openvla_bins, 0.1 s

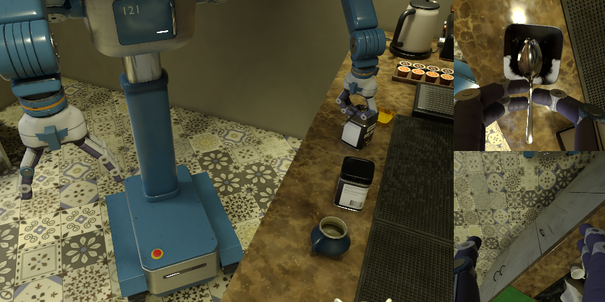R -260 51 642, 0 78 63, 94 -22 26, 126, tips 0 -75 146, 12 74 147, -12 74 147. L 378 -105 1118, 11 70 70, 68 47 -57, 2, tips 0 11 130, 12 -8 131, -12 -8 130. Camera 1547, 0 -78 -63

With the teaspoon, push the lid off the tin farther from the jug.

128 128 128 128 128 128 255 128 128 128 128 128 128 128 128 128 128 128 128 128 128 128 0 128 128 128 128 128 128 128 128 128
